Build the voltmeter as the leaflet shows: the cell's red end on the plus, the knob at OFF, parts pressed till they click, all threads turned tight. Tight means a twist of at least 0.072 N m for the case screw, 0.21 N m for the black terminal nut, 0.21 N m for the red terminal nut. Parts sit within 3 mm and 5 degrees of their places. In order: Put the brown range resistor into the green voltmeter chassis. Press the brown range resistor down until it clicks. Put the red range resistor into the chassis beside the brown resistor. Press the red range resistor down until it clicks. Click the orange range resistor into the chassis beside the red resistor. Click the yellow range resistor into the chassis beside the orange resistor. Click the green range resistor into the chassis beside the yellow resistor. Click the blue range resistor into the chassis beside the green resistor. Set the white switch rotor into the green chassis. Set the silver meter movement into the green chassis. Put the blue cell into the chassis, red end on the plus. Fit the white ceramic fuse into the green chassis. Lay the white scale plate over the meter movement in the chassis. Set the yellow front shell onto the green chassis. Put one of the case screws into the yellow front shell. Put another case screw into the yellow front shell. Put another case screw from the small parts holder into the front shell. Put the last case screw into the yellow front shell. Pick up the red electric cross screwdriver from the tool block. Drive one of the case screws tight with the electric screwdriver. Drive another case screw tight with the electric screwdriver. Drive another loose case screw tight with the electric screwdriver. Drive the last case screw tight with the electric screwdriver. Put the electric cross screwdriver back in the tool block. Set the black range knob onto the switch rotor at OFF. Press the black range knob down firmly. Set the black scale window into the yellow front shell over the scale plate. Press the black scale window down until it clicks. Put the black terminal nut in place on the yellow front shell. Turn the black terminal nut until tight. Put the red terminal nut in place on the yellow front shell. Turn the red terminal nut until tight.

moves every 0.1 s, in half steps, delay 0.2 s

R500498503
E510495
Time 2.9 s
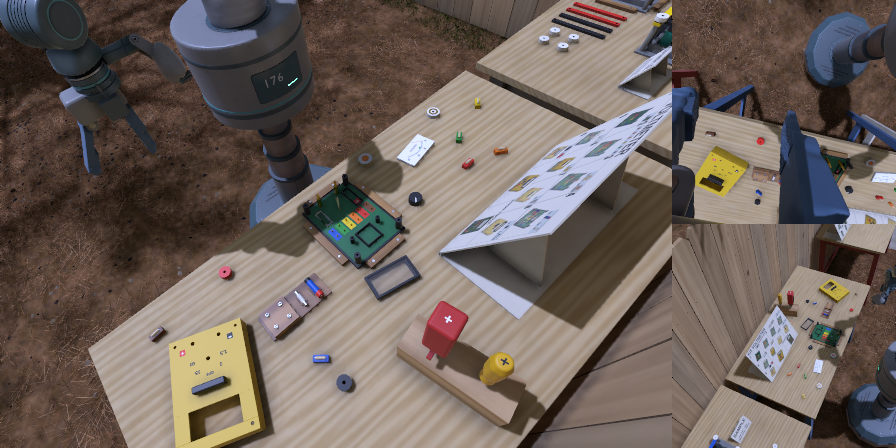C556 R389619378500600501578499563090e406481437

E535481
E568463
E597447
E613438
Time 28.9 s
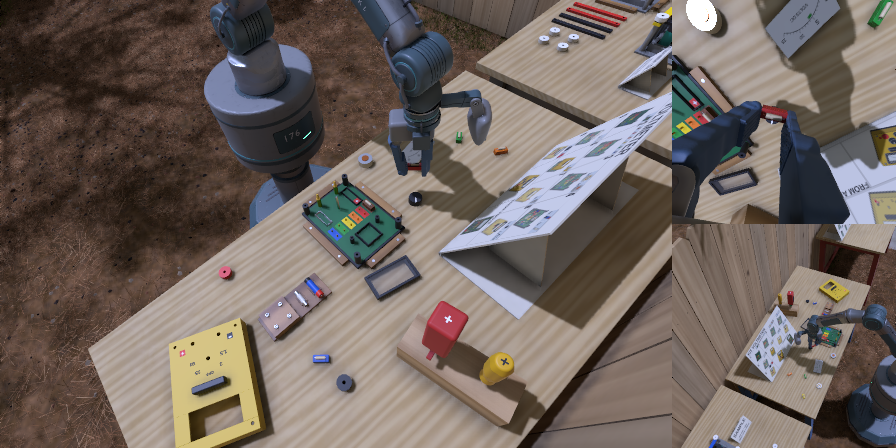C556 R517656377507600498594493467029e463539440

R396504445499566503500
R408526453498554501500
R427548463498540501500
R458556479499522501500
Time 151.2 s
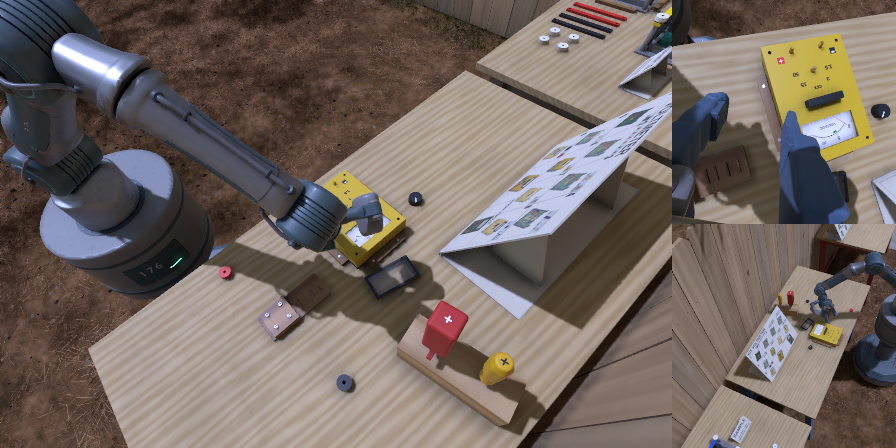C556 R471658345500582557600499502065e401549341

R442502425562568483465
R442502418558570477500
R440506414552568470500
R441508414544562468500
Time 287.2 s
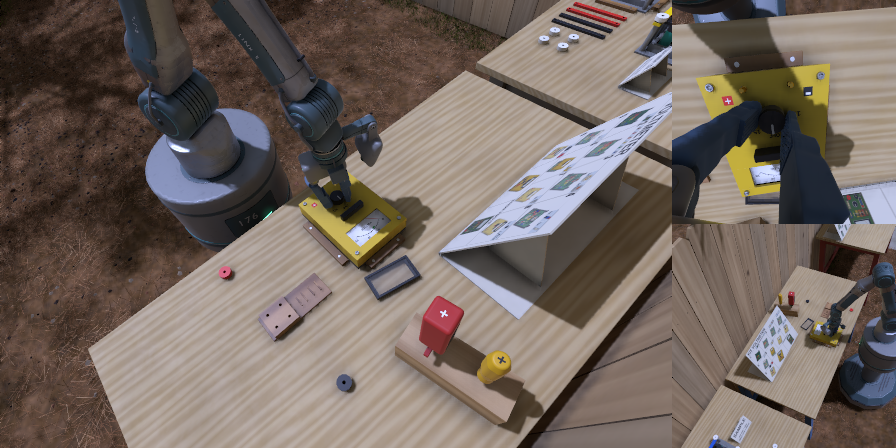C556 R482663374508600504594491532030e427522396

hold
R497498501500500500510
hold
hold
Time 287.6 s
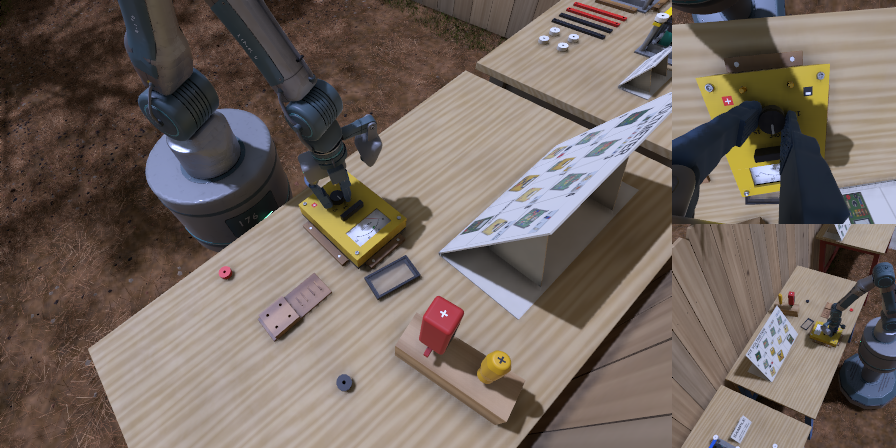C556 R482663374508600504594491532030e427522396

hold
hold
hold
hold
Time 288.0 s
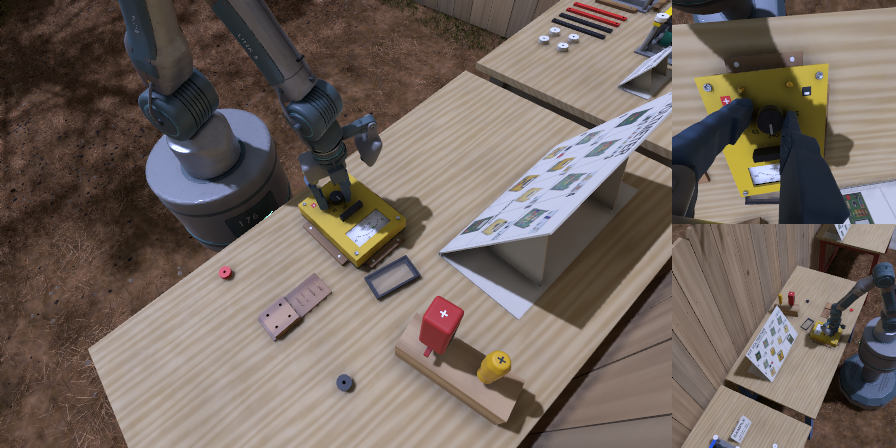C556 R482663374508600504594491532040e427522396

hold
hold
R500498500
R502494501
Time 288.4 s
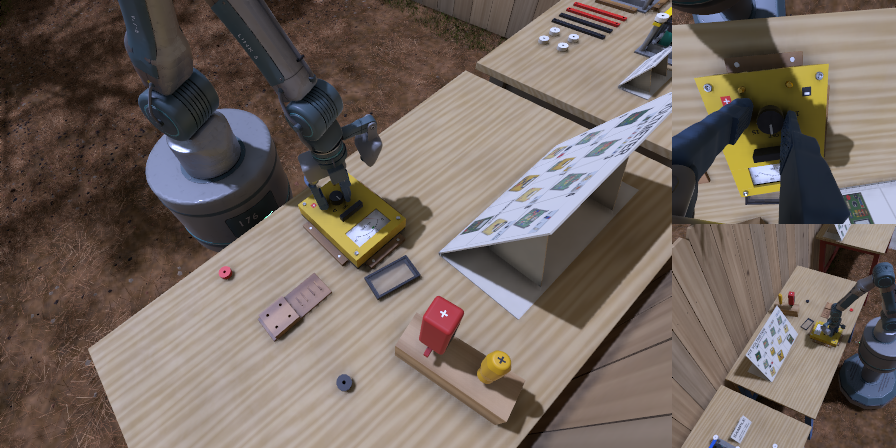C556 R482663374508600504594491532040e427522396

R502484501
R499474502
R497478501
R497484501
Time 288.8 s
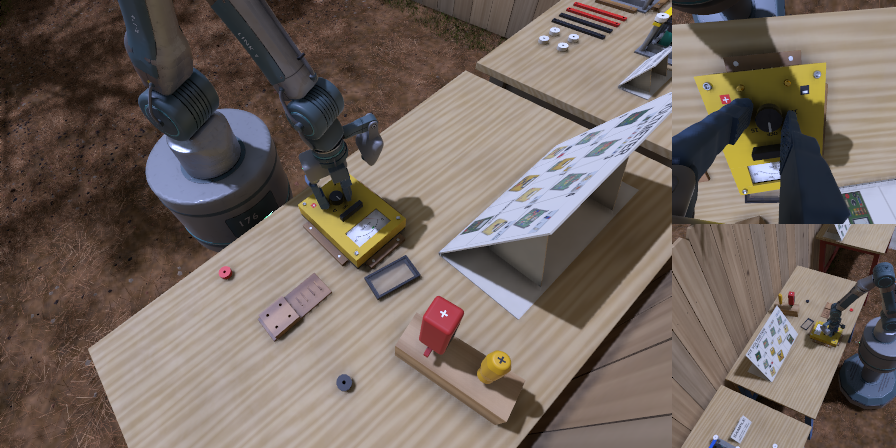C556 R482661374508600504594491532040e425521398

R498488499
R496488499499492502500
R487488496493456508500
R477490492489426513500
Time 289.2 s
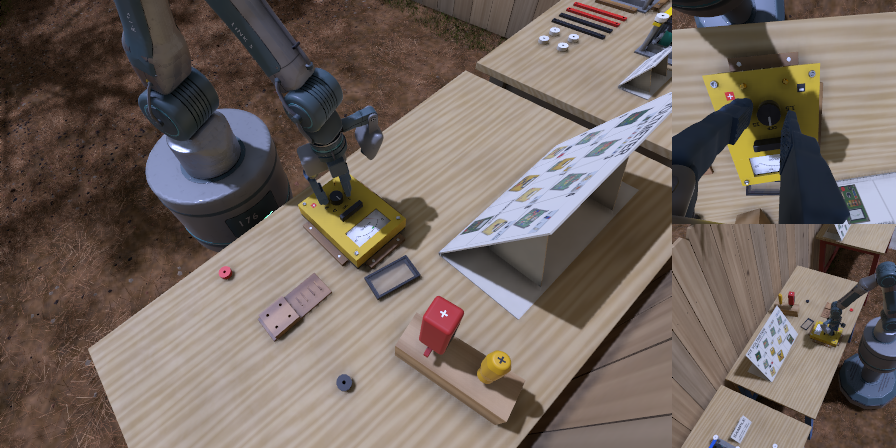C556 R482658374508600504594491533040e423520399

R476494490493444510500
R477500491
R484508494
R493512499
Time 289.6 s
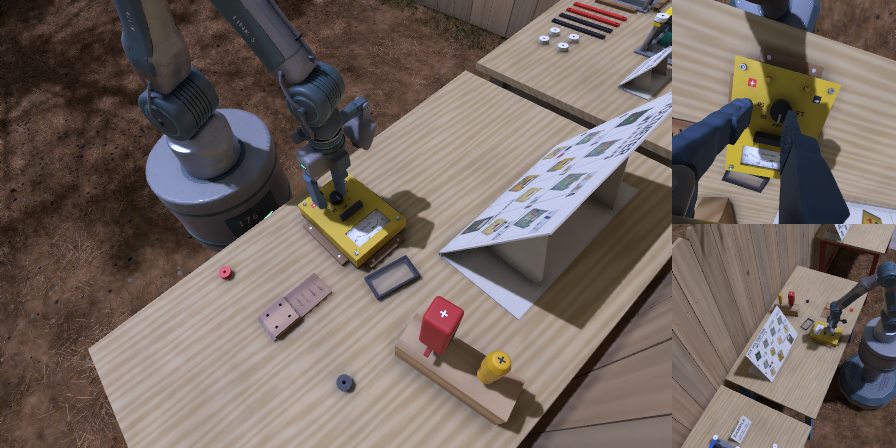C556 R478657372501600500575499566040e422520399

R499514502
R499516502
R497516500
R497522500
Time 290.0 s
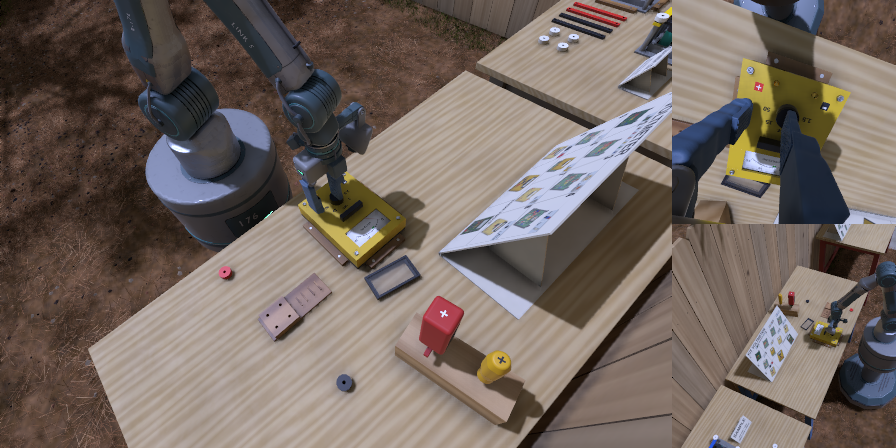C556 R477659371500600500575499566040e424520398

R497524500499500502500
hold
hold
R497512500
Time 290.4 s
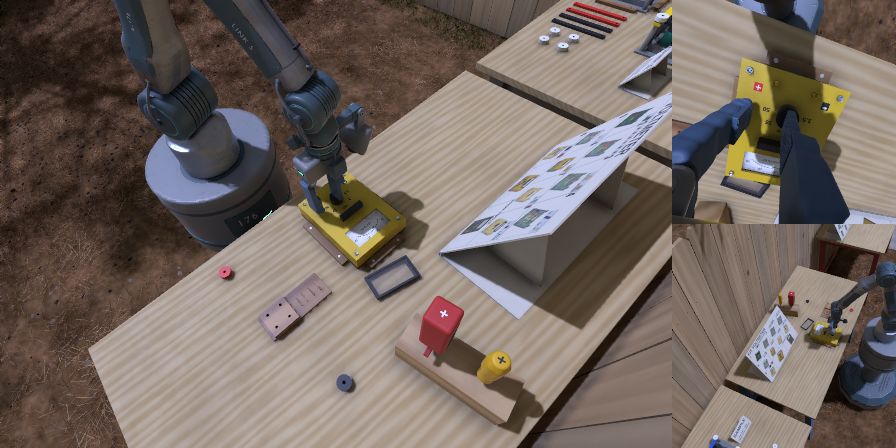C556 R477660371501600500575499566040e425521398

R497498500
R501478496499496502500
R510462485500486500500
R533468460503460497500
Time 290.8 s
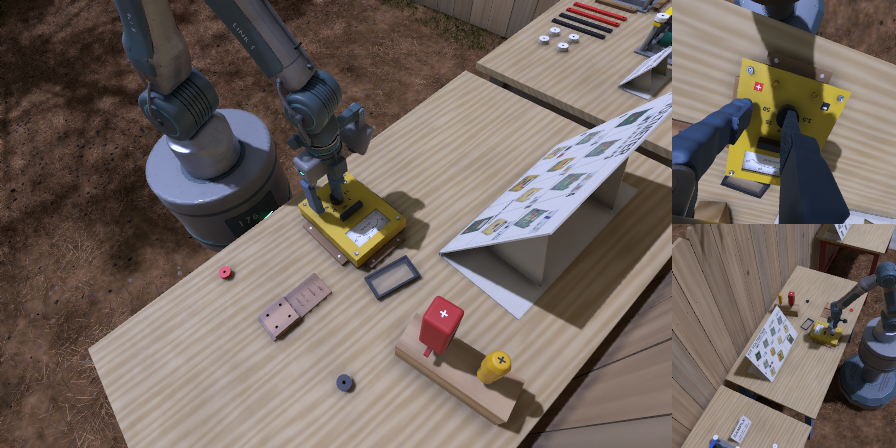C556 R477658371500600500574500567040e423520398

R557488435504432496500
R567500425505416496500
R565504427503410498528
R561504427504408498500
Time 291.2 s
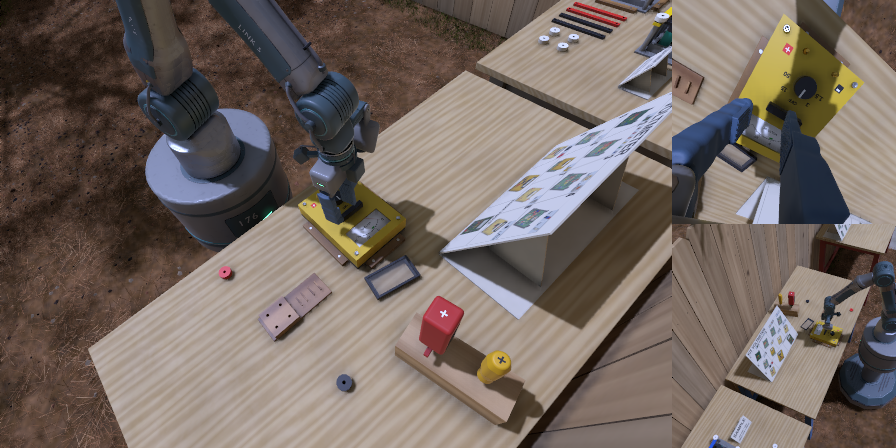C556 R490655356501600505530495595040e430523392

R561508425506410499500
R561522428506418500500
R555540435504432501500
R534550460500458500500
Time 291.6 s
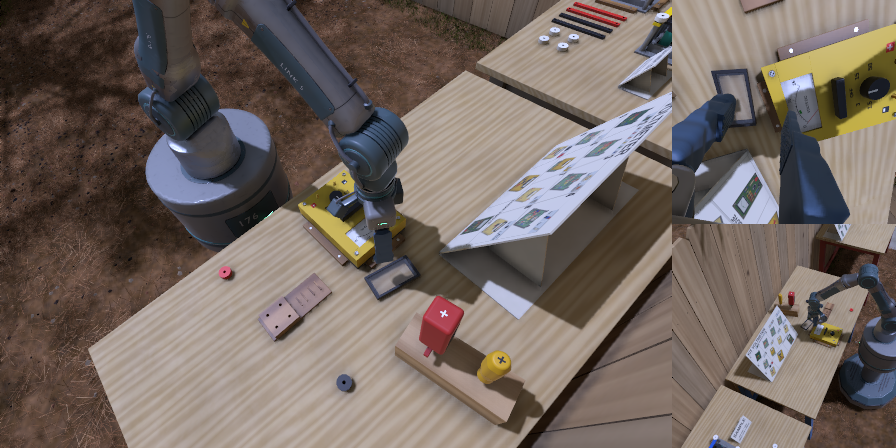C556 R503658342497599510472490596068e444533379

R511550485498484499500
R498528499
hold
hold
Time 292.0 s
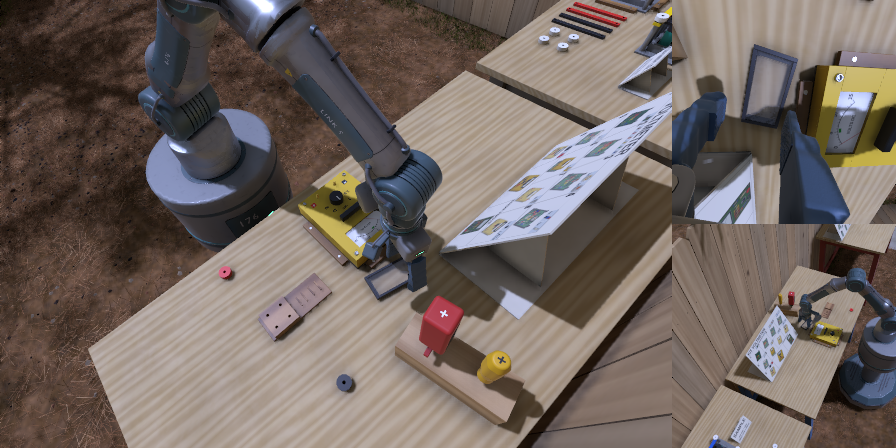C556 R507668337495599510454489588068e451541373

R499498502
hold
hold
hold
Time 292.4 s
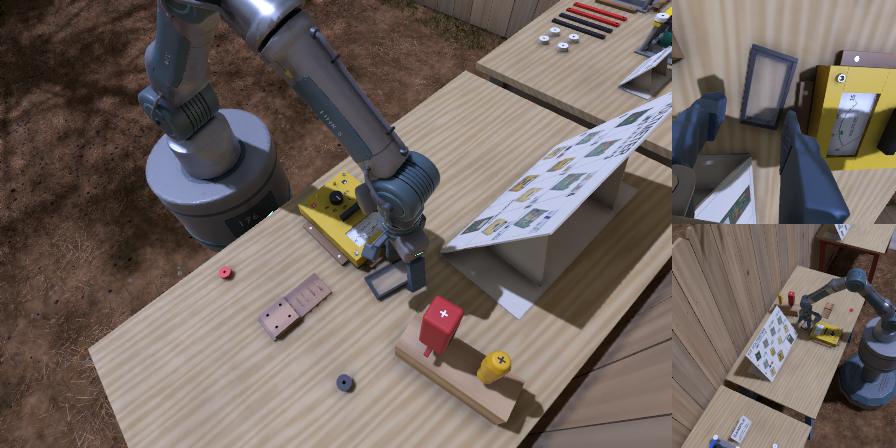C556 R507668337495599509455490589068e451541373

hold
R501508503
R503520504500498500500
R503520504
R499514502
R497512501
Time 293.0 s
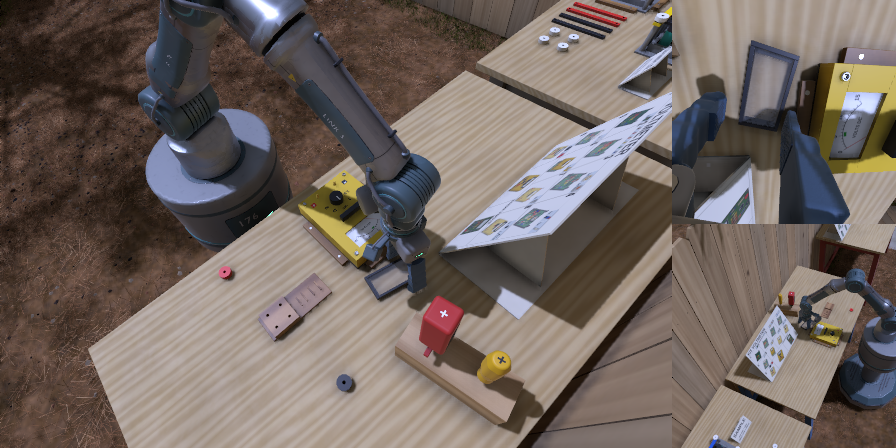C556 R508671337495599509454489588068e453543372

R497514501
hold
hold
R498498499500500500475
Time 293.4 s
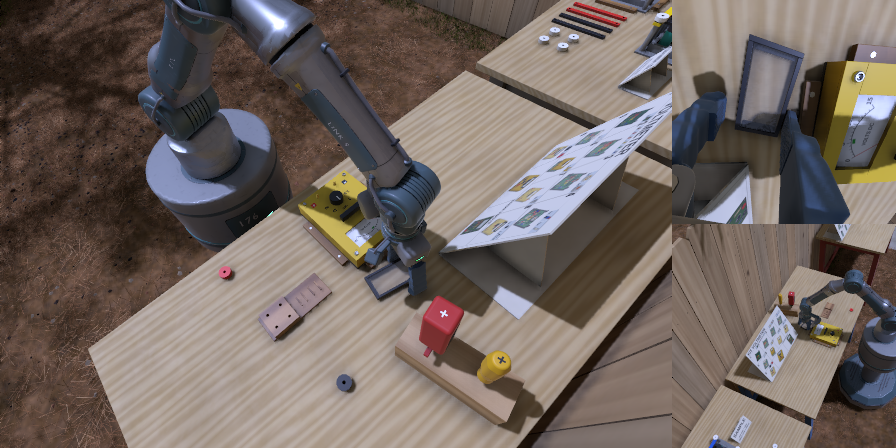C556 R508674337495599509454489588068e454544371

hold
hold
hold
hold
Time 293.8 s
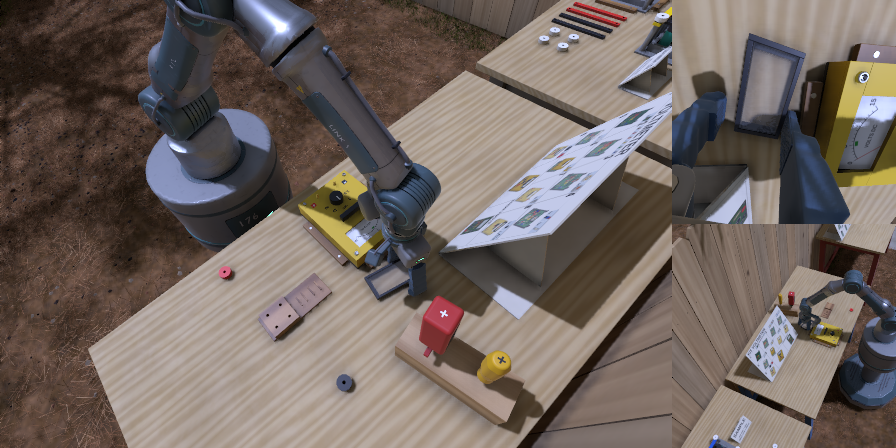C556 R508674337495599509454489588062e454544371

hold
hold
hold
R499476502
R497452505
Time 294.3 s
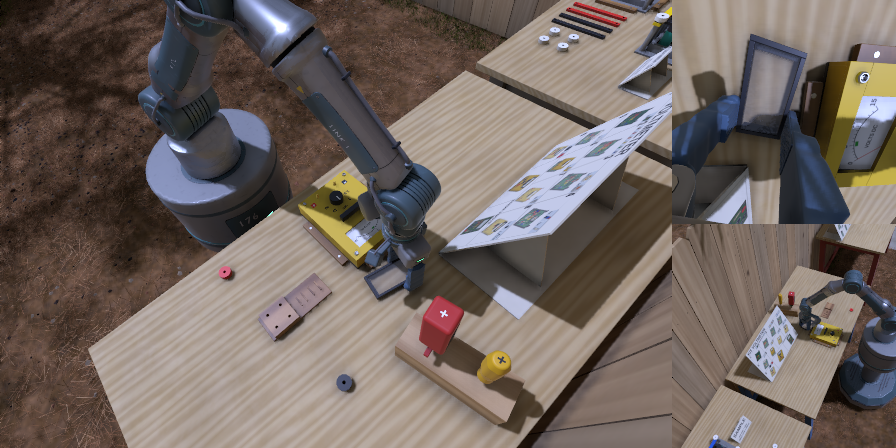C556 R508674337495599509454489588053e454544371

R489430517498496499500
R481422533500492500500
R468438560500484500500
R459462582500476500500
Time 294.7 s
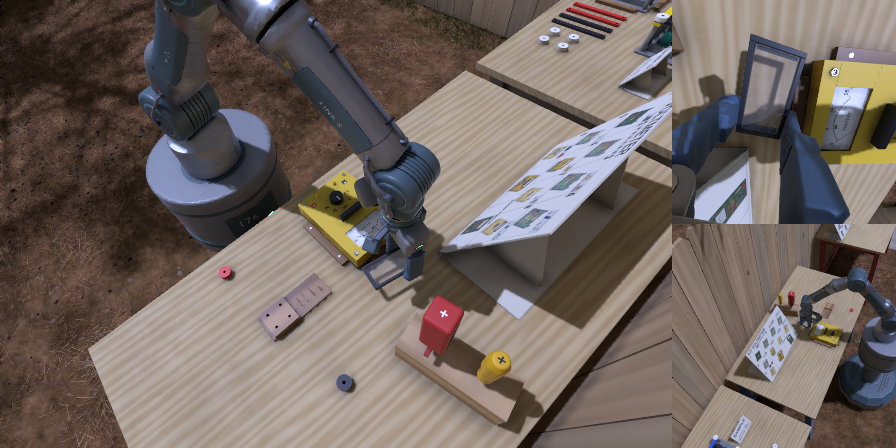C556 R506659342495600508450490586053e448537377

R454482591502474501500
R457496584502478501500
R471516556502486501500
R487528526
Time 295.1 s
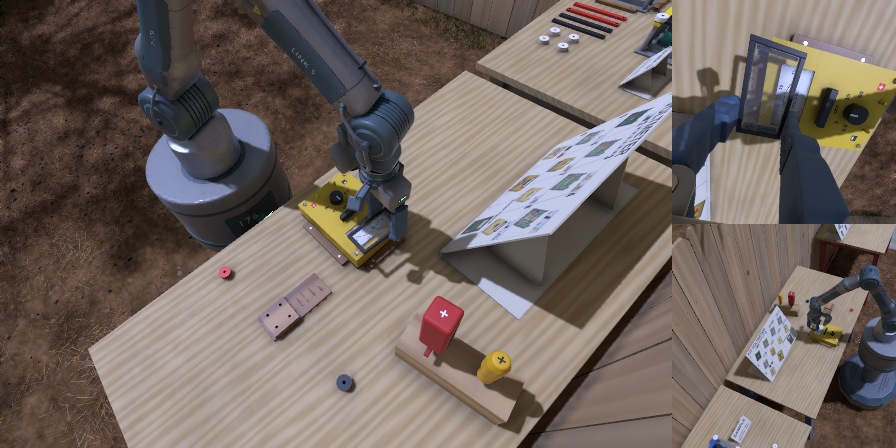C556 R497657361494600507436491576053e439528389

R495522506502498501500
hold
hold
hold
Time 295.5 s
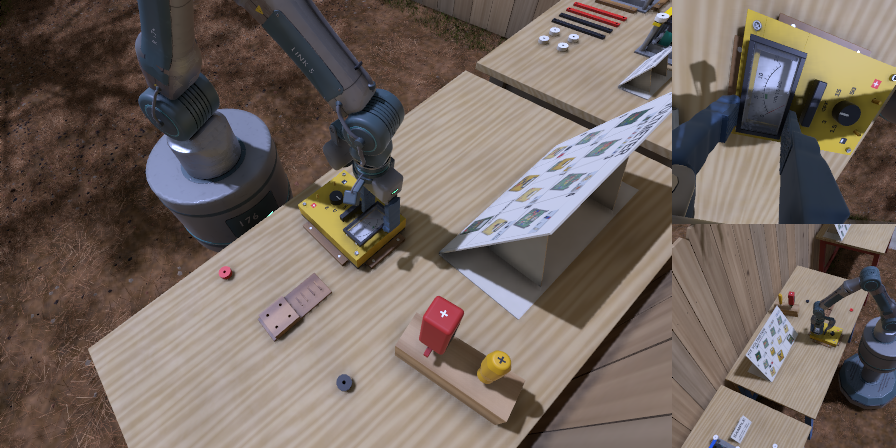C556 R496661362493599508435490575053e441529389

hold
hold
R499498502
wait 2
R496504502
R493508502
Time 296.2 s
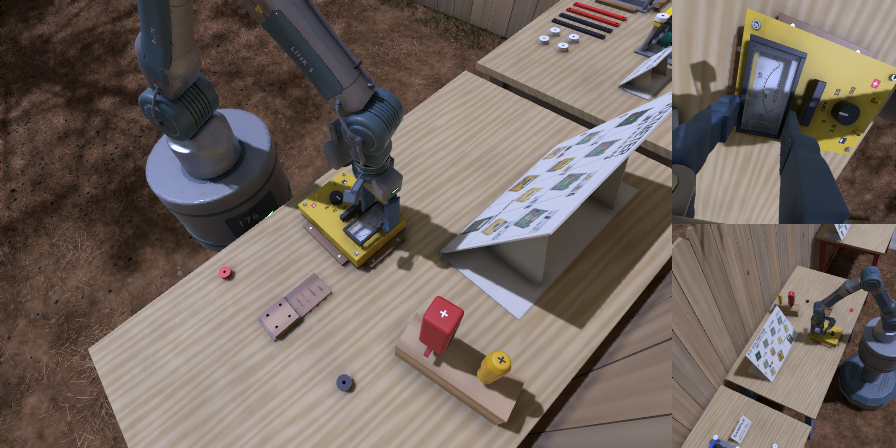C556 R496661362493599508435490575053e441529389

R493510502498502499500
R496510502
R499508502
R498506499
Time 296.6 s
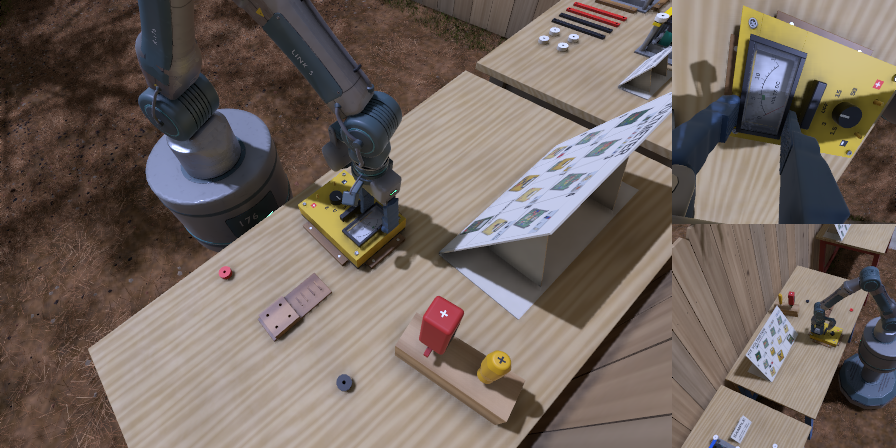C556 R495663363494600507435490576053e442529389

R497506500
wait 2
R497502500
R497500500
hold
R497500500500500503510
R497500500500500503508
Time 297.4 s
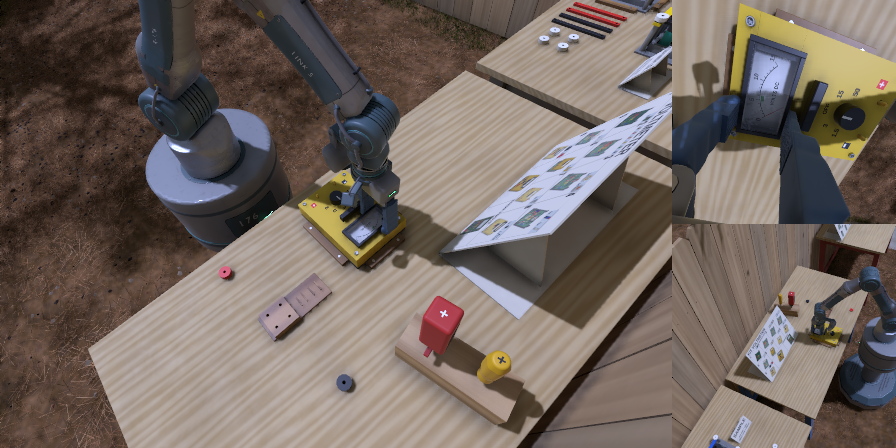C556 R495664363494600507435491576053e442529389

hold
hold
hold
hold
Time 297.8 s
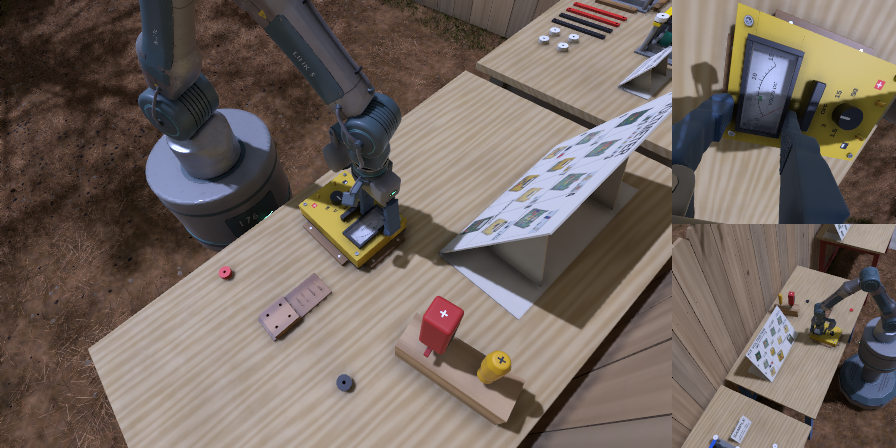C556 R495664363493600507436490576061e442530388

R497498500
R496496502
R496488502
R496482502
R497482503
R499488502
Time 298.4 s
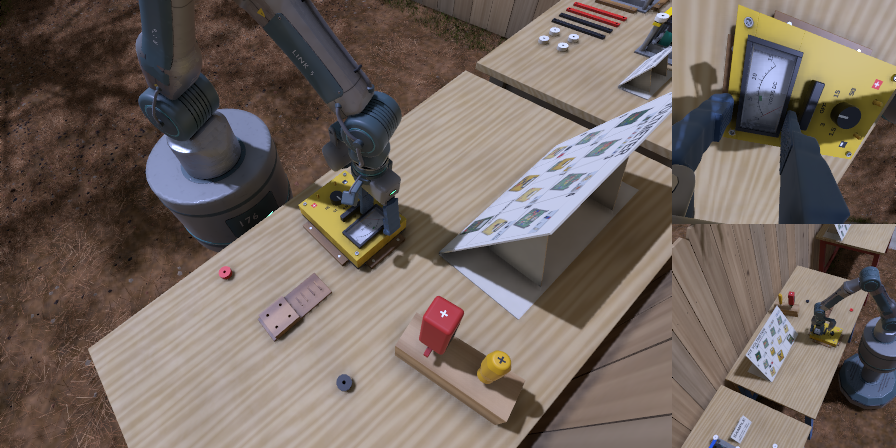C556 R495662363493600507436490576061e441529389

R497490500
R498490496500500497500
R500488479492498491500
R501488459486498486500
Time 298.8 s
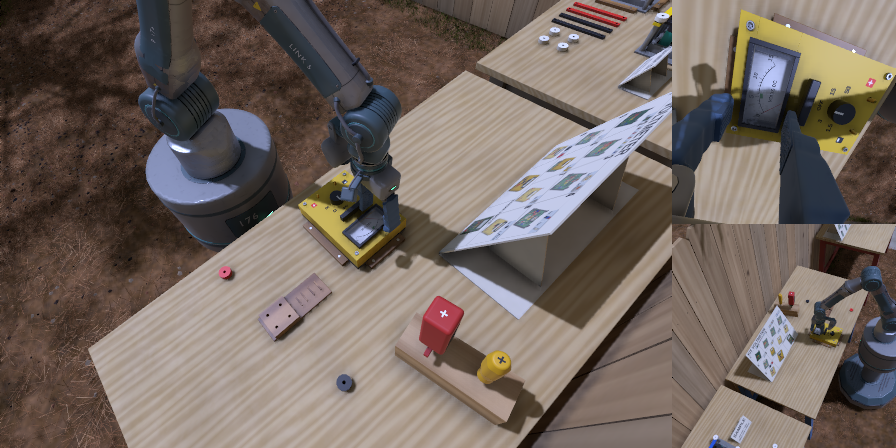C556 R495660362494600506435492576061e440528390

R499494452491498489500
R497502455
R498508472
R498512493
